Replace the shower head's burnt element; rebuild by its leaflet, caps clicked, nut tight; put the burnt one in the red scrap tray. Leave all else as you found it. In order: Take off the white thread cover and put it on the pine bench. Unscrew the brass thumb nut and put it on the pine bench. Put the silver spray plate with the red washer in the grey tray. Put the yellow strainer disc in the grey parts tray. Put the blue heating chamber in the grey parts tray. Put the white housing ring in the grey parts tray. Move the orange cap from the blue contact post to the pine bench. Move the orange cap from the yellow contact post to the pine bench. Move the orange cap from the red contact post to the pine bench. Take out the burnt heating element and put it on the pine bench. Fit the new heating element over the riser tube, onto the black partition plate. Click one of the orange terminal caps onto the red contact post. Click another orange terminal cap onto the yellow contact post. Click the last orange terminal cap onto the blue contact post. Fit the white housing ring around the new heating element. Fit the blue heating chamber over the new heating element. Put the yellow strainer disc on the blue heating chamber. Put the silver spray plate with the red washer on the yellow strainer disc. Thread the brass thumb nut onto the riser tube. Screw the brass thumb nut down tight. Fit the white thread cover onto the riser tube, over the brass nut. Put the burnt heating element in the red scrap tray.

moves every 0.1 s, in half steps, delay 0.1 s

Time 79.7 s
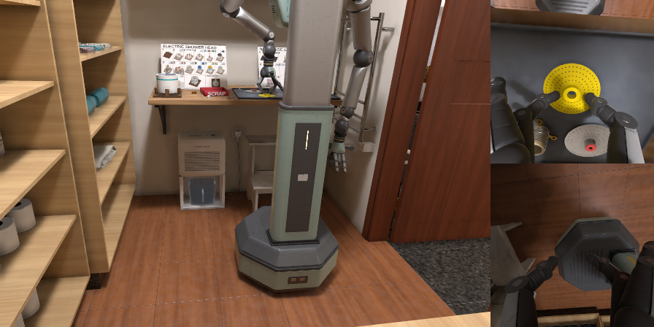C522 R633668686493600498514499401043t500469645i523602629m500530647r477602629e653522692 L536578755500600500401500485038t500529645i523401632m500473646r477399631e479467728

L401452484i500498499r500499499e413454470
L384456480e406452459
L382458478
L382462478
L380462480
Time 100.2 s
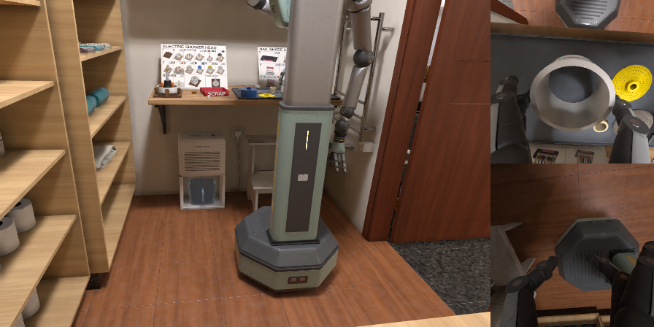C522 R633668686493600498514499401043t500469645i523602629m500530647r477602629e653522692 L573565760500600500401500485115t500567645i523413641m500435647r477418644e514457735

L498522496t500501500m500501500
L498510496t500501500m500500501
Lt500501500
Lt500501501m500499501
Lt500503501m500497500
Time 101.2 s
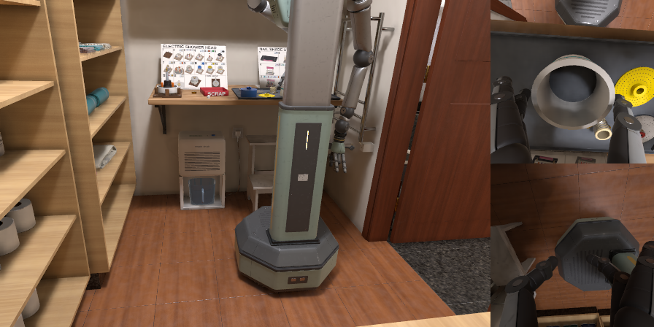C522 R633668686493600498514499401043t500469645i523602629m500530647r477602629e653522692 L573569760500600501401500485126t500574646i523406636m500426647r477408637e515460734

L498474498i500494495r500491493
L492454497500502500500t500499500i500494495m500502500
L467444492500506500500t500495500m500505500e459456507
L433446486498512500500t500492500m500508500r500498498e431448506
L403452482498516500500t500490500m500510500
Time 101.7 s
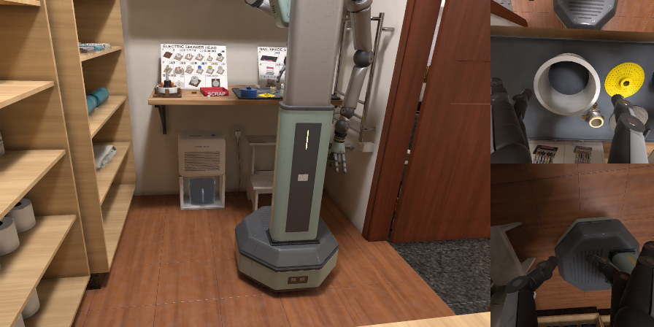C522 R633669686493600498514500401043t500469645i523602629m500530647r477602629e653522692 L569560759500600501401500489125t500572645i523398630m500430647r477399631e510454735

L386462478500518500500t500490500m500510500
L380468478500518500500t500491499m500510499
L378468477500518500500t500493499m500510499
L380470476500520500500t500494500m500510500e398464464
L380474476498520500500t500494500m500511500e399464456
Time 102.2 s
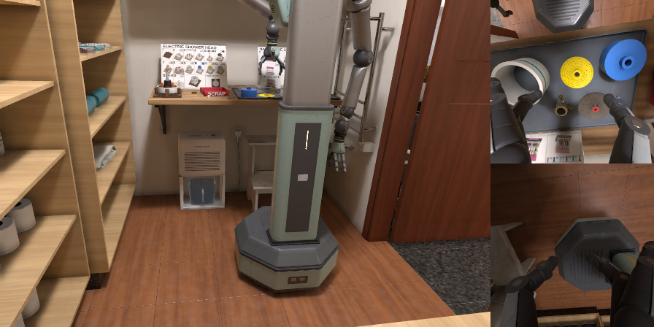C522 R633668686493600499514499401043t500469645i523602629m500530647r477602629e653522692 L537550754500600501400500506096t500559645i523397629m500446646r477400631e480443732

L382476476498518500500t500493500m500511500e403468448
L378478477500518502500t500492500m500512500e410470443
L378478477500518502500t500491500m500512500e413474435
L378480477500518500500t500491500m500512500e416478428
L378480477500520500500t500491500m500512500
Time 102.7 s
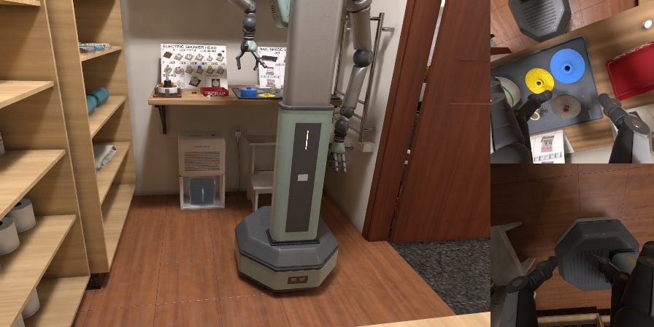C522 R633668686493600498514499401043t500469645i523602629m500530647r477602629e653522692 L503544748500600501403500524071t500550645i523397629m500462647r477400631e453434716

L380482478500520500500t500491500m500512500e429498419
L380484476500518502500t500491500m500512500e432512413
L378484475500518502500t500491500m500505500e440512412
L380486478500520500500t500490500m500505500e453502418
L378486477500520500500t500489500e465500425
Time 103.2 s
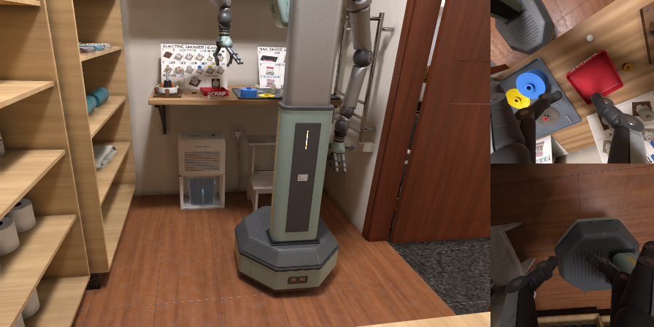C522 R633668686493600499514500401043t500469645i523602629m500530647r477602629e652522692 L466539742501600500410500544043t500537645i523397629m500476647r477400631e429434687

L380488478500518502500t500488500e468510428
L378490477500518502500t500494500e474520432
L378492477500520502500t500497499i500501501m500507498r500498498
L380494478502520502500t500498500i500501500m500501500
L378498477502520502500t500495500m500499500
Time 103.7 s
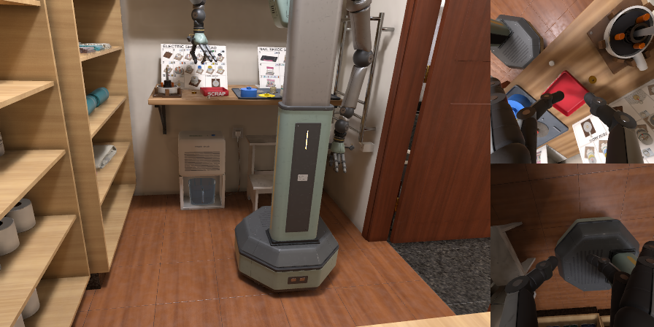C522 R633668686493600499514500401043t500469645i523602629m500530647r477602629e653522692 L435537737501600500418500558029t500528645i523397629m500481646r477400632e423437672

L380500476500520502500t500496499m500502499
L380506478500520502500t500492498i500501500m500509497r500500499
L382512478500518502500t500498500i500496496m500499501r500497497
L382526478500518502500t500499500
L394540479502518502500r500493494e507524529
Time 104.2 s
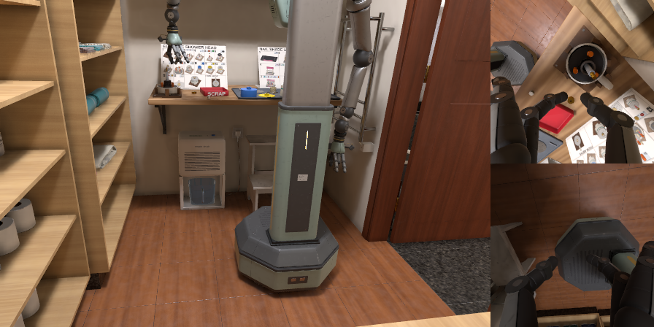C522 R633668686493600499514500401043t500469645i523602629m500530647r477602629e653522692 L398541730501600500431501573023t500523644i523403634m500482646r477402633e421441667

L429566486502516502500e506538533
L465586490500512502500r500496496e510548537
L490576497m500499500r500499499e510540531
L502554500e510524521
L504526498
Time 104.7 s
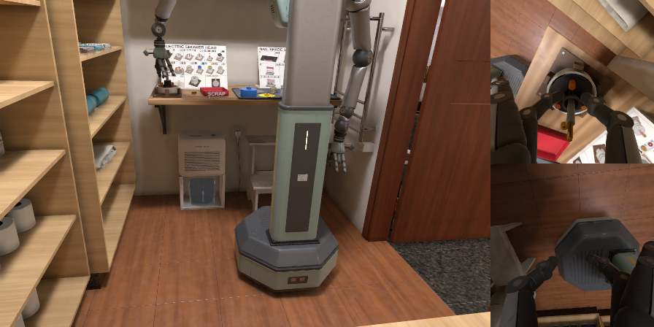C522 R633668686493600498514499401043t500469645i523602629m500530647r477602629e653522692 L387560729501600500438501578026t500523644i523402633m500479647r477397629e423450675

hold
L504498496
hold
hold
hold
L504496500
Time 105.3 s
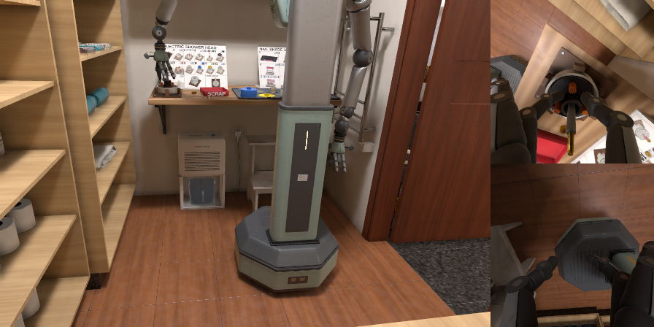C522 R633668686493600499514500401043t500469645i523602629m500530647r477602629e653522692 L387561729500600500438500578026t500523644i523402633m500479647r477397629e423451675

L506496501
hold
hold
hold
L502510498
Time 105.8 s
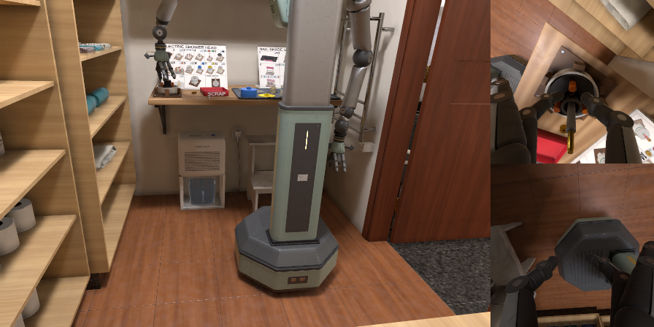C522 R633668686493600499514500401043t500469645i523602629m500530647r477602629e653522692 L387561729500600500438500578026t500523644i523402633m500479647r477397629e424450675

L502522498t500499501m500503500
L502526498t500496501m500506500
L502522498t500496500
L502512496t500495500m500506500
Lt500494500m500506500
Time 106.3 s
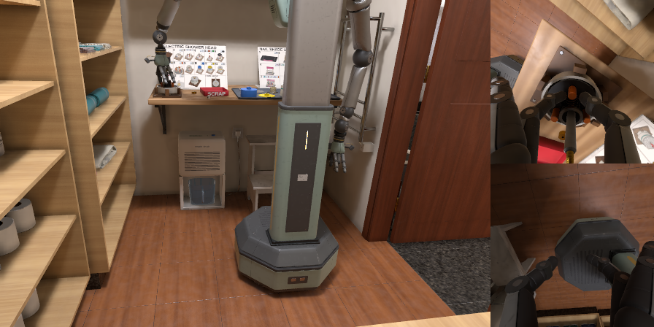C522 R633668686493600498514499401043t500469645i523602629m500530647r477602629e653522692 L387567729500600500438500578018t500520645i523402633m500484647r477397629e425453678

Lm500506500
Lt500495500m500506500
L502498500t500499500m500503499
Lt500492496i500497497m500514493r500502502
Lt500484493i500499500m500525486r500505505
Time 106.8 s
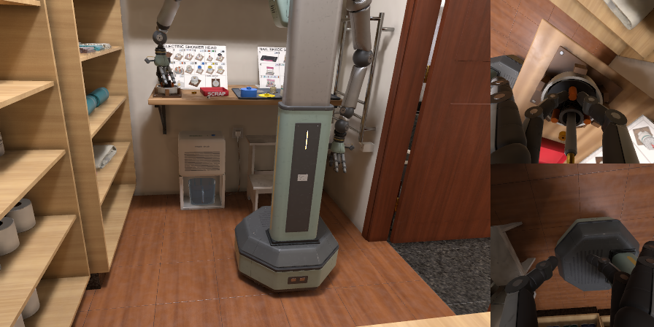C522 R633668686493600499514500401043t500469645i523602629m500530647r477602629e653522692 L387567729500600500438500578011t500516646i523402633m500488648r477397629e425454678

Lt500479490i500503502m500532481r500506505
Li500505504r500507505
Li500506505r500506505
Li500507505m500531482r500507505
L500490496i500505503r500507504
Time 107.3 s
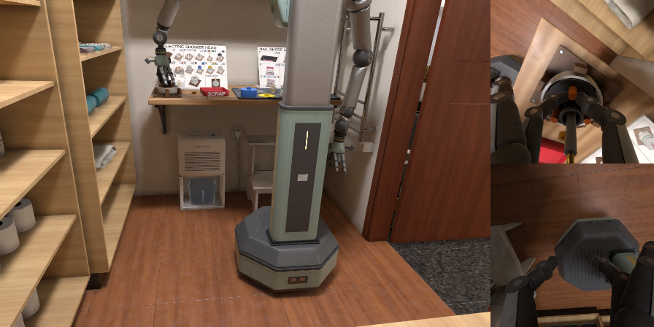C522 R633668686493600498514499401043t500469645i523602629m500530647r477602629e653522692 L387567729500600500438500578006t500513644i523407637m500489646r477405636e425454678

L500486496i500503502r500506504
L500482496i500504502r500507504
L500480496i500505503r500507504
L500476498
L500474498t500487494i500504502m500522489r500505503
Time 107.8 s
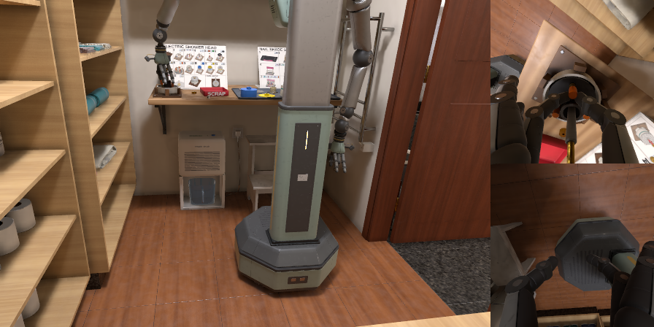C522 R633668686493600499514500401043t500469645i523602629m500530647r477602629e653522692 L387563729500600500438500578004t500513644i523415642m500491646r477416642e424452676

L502484498t500493497i500503502m500513495r500505502
Lt500493497m500511495r500503501
Lt500503502i500481486m500496503r500478485
L502496498t500499502i500480485m500499503
hold
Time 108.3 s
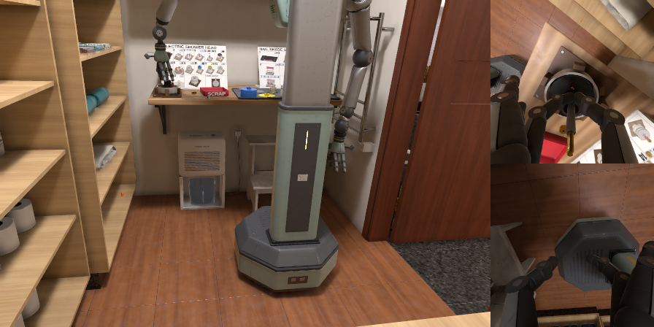C522 R633668686493600499514499401043t500469645i523602629m500530647r477602629e653522692 L387561729500600500438500578000t500511644i523410639m500496645r477410639e424451675

Lt500496501
Lt500495500i500497498
Lt500493497i500501501m500511495r500501500
Lt500492496i500506505m500513494r500506505
Lt500497498m500505497r500506505
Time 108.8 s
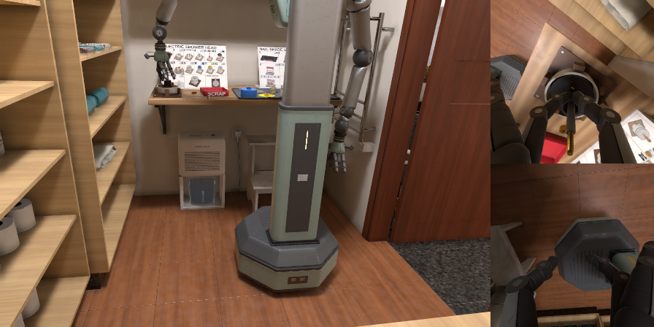C522 R633668686493600499514500401043t500469645i523602629m500530647r477602629e653522692 L387561729500600500438500578000t500508645i523398630m500495647r477399631e424451675

Li500506505m500505497r500506505
Li500506504r500505504
Li500506504
hold
Li500502502m500505498
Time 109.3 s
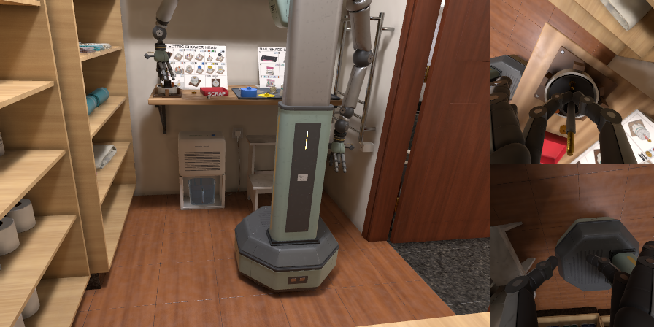C522 R633668686493600499514500401043t500469645i523602629m500530647r477602629e653522692 L387561729500600500438500578000t500509645i523408637m500495647r477406637e424451675

hold
hold
hold
Lt500498499e502508498
Lt500498498
L502498498
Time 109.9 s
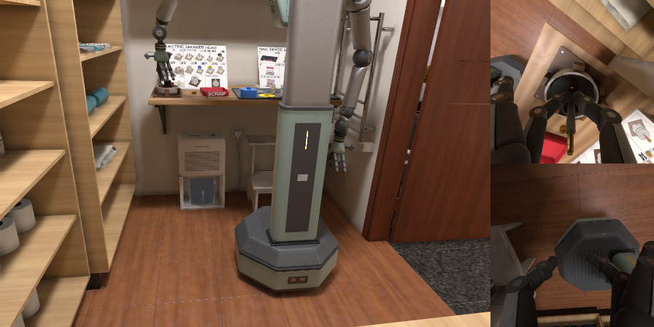C522 R633668686493600499514499401043t500469645i523602629m500530647r477602629e653522692 L387561729500600500438500578000t500509645i523409638m500495647r477407637e423452675

Lm500504498
Lm500504498
R502500480498500500500 L502480498t500500499i500499499m500501498r500499499
R502500448494500501500 L502454498t500507500i500494495m500492500r500495496
R503500406488500501500 L502434496t500515501i500490492m500483501r500492493
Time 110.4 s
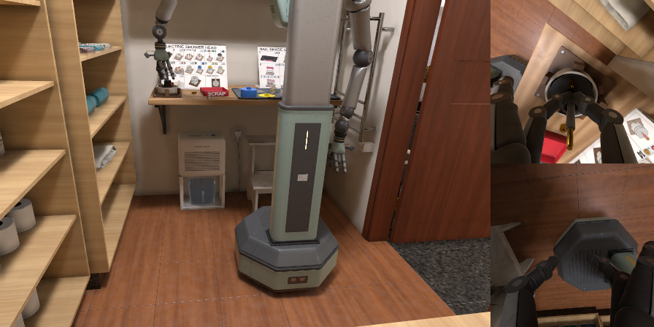C522 R633668683493600497514498401043t500469645i523602629m500530647r477602629e653522692 L387558729500600500438500578000t500510644i523409638m500495646r477407637e423451674

R505498370482500500500 L503428494t500516501i500489492m500481501r500492493
R505492339478500499500 L501444478502500504500m500486501r500494495
R505486319476500499500 L498472449501502508500t500506500m500493500
R504476313476500501500 L494506419503502512500m500498500
R503466309474500501500e502508446 L490534398504504517500
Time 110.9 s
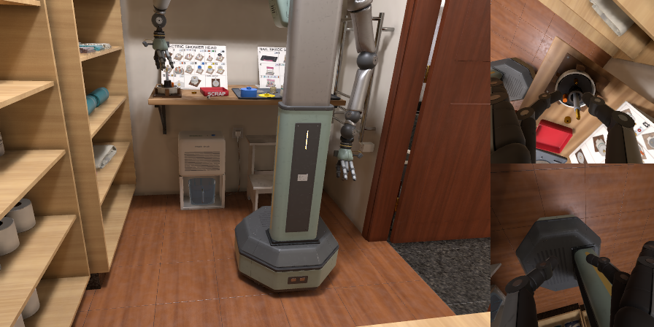C522 R634666642493597478514479403043t500469645i523602629m500530647r477602629e654524680 L386546722496600501439497579032t500525645i523398630m500476647r477397629e420446663

R506458311472500501500 L491550388506504519500
R504450317474500501500e510500433 L493552390506504519500t500499500i500498498m500501500
R505440319474500501500e514494429 L495554393506504519500
R505432319472500501500 L499562393506504519500e519504410
R504426329474500499500 L502568400506504519500
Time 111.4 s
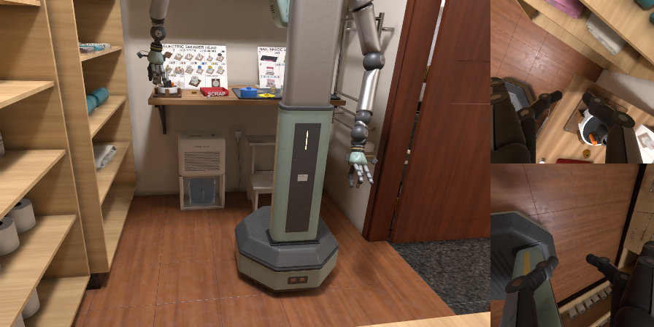C522 R634650585492588452514454413043t500469645i523602629m500530647r477602629e657525659 L383563689477597507444481581031t500525645i523399631m500477647r477397629e422448628

R502414327474502499500 L504578402506504521500e509486461
R504404333474502501500 L507584410508504521500e498482502
R503396339472500501500 L514590415508504521500e490498535
R499396357474502501500 L517590427506504521500
R499400375476502499500 L517584440504504519500
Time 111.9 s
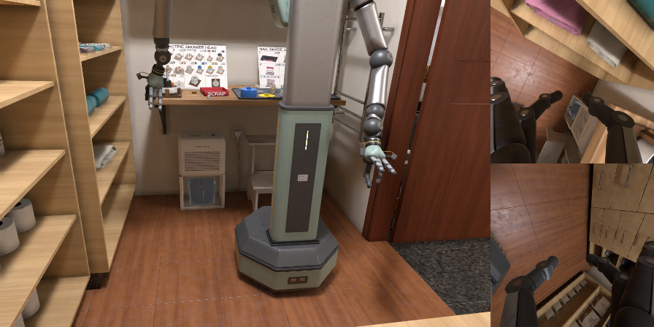C522 R633627543492575434513435425043t500469645i523602629m500530647r477602629e658522645 L383584667460591513452467581030t500525645i523399631m500477647r477397629e422447627

R500398381478500499500e509476445 L516582448504504517500
R500394385478502499500e511472445 L518586450506504517500
R501388387476502499500 L522588452506504519500
R497376387476502501500 L524584454504504517500e535618546
R496360381474502501500 L523576460504502515500e539606509
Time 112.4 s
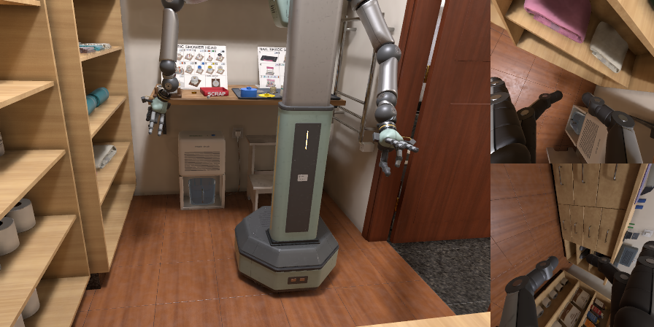C522 R632597510491559419512420441043t500469645i523602629m500530647r477602629e660516631 L387607652446582519461456581030t500525645i523399631m500477647r477397629e422468652

R496350385474502499500 L516548470503500510500e529570493
R493344392474502499500 L510518487
R493348407474504499500
R493362425476504499500
R496390447482502500500
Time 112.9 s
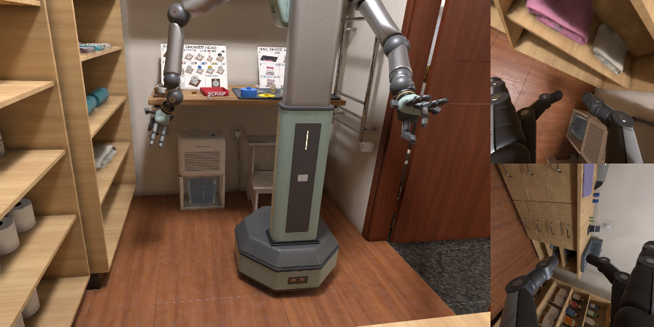C522 R630556480488538408510408461043t500469645i523602629m500530647r477602629e660507617 L389616647442579521464452580030t500525645i523399631m500477647r477397629e428483652

R498420464488500501500
R500458482494500501500
R500484496
R502498502498500500500
hold
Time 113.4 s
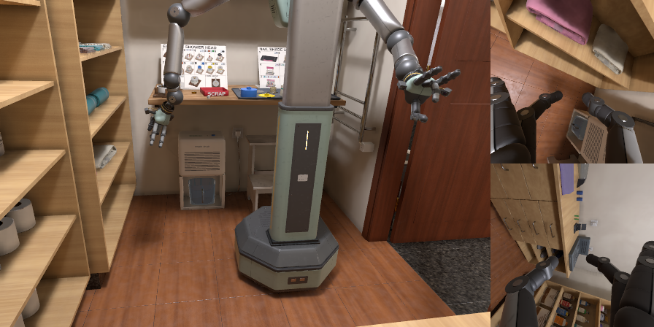C522 R629541472488531406510406468043t500469645i523602629m500530647r477602629e661502612 L389616647442579521464452580030t500525645i523399631m500477647r477397629e428483652

hold
L500500502
R502500504
R503500506 L502498502
hold
hold
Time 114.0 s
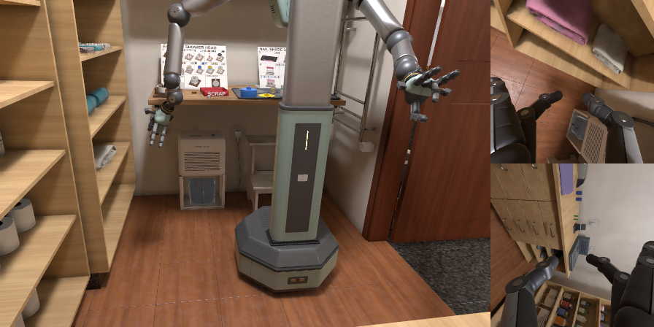C522 R629541473488530405510406469043t500469645i523602629m500530647r477602629e661502612 L389616647442579521464453580030t500525645i523399631m500477647r477397629e428483652

hold
hold
L504500502502498500500
L509502505504496498500
L517504508508492497500
L523506511512486497500
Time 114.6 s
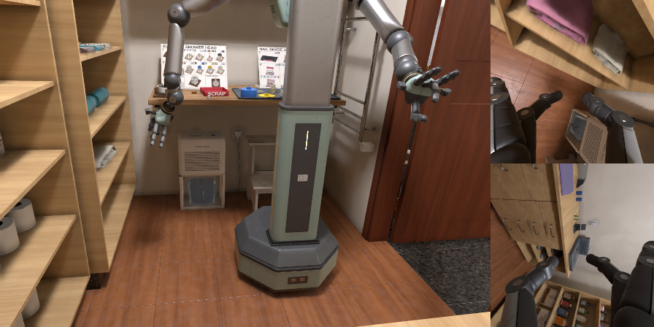C522 R629541473488530405510406469043t500469645i523602629m500530647r477602629e661502612 L391617648442579521462451578030t500525645i523399631m500477647r477397629e429484652

L527506513515482496500e503506488
L530506516519480494500e504506484
R502500502 L532506516521476494500e505512489
L538508519525472493500e506512487
L538506521529466493500e506512481
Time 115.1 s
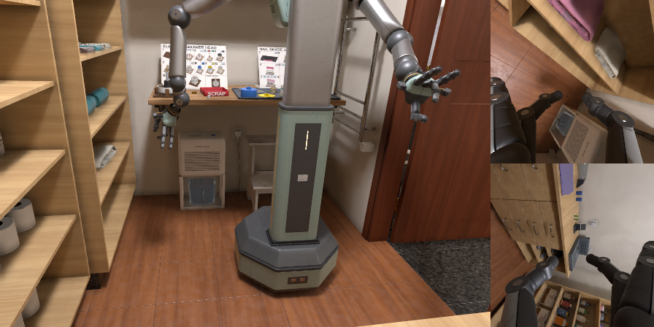C522 R629541473488530405510406469043t500469645i523602629m500530647r477602629e661502612 L398619651442578523448442563030t500525645i523399631m500477647r477397629e430486650

L538504521531464494500e509512479
L538502521533460494500e509512479
L536498520535456492500e509512477
L534496520537454492500e509510475
L530492518539450493500e509510473
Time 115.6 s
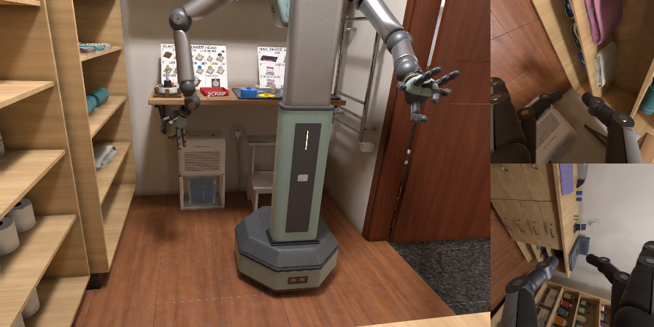C522 R629541473488530405510406469043t500469645i523602629m500530647r477602629e661502612 L408620656439575525427434520030t500525645i523399631m500477647r477397629e431489644

L524488515539450495500e509510471
L518482514541446495500e510510469
L513478512543444497500e510506467
L503474508544442499500e510506465
L498470504546440499500e508502465
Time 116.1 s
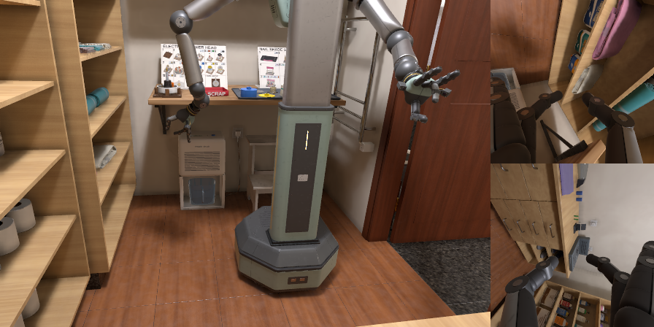C522 R629541473488530405510406469043t500469645i523602629m500530647r477602629e661502612 L413616660432570520429444457030t500525645i523399631m500477647r477397629e434491636

L490466499546440501500e508500465
L482460496546440503500e508498463
L477458491546440505500e508496463
L471454487545440507500e508494465
L468452482545442509500e508492465
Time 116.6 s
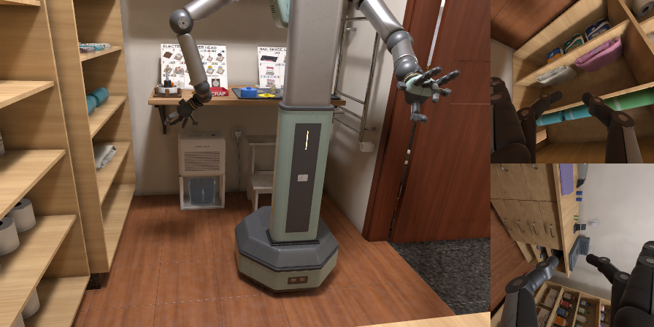C522 R629541473488530405510406469043t500469645i523602629m500530647r477602629e661503612 L410606658423563507471475408030t500525645i523399631m500477647r477397629e436490626

L466450480543444513500e508490465
L462446477543446515500e508490469
L461444475543448515500
L459444473538452517500
L461444473536454518500
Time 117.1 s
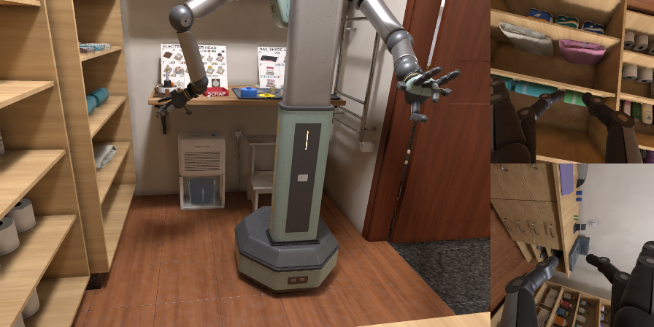C522 R629541473488530405510406469043t500469645i523602629m500530647r477602629e661502612 L400592651417555489524517404030t500525645i523399631m500477647r477397629e438487616

L463444473536458518500e501482478
L465444474534462518500e498478480
L467446476532464518500e498478484
L469450476528468517500
L472452479524472517500
